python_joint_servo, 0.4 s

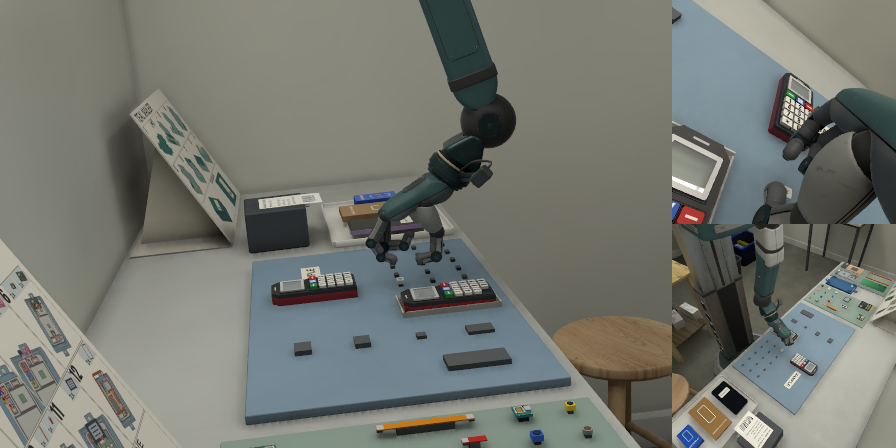R joints 3 89 108 -57 4, 461 -4 851, 6 4 -100, 99 -10 6, 14, tips 17 27 107, 18 67 108, 6 44 74. Torso joints 951. Camera 462 1191 1249, 8 -96 -26, -99 -5 -9
arm.servo_j([0.052, 1.556, 1.877, -0.994, 0.065])
arm.gripper.move(0.014)
arm.move_thumb(0.017, 0.027, 0.107)
arm.move_index(0.018, 0.067, 0.108)
arm.move_middle(0.006, 0.044, 0.074)
torso.move(0.951)

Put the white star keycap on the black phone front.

arm.servo_j([0.126, 1.631, 1.745, -0.920, 0.084])
arm.gripper.move(0.013)
arm.move_index(0.018, 0.066, 0.108)
arm.move_middle(0.007, 0.044, 0.073)
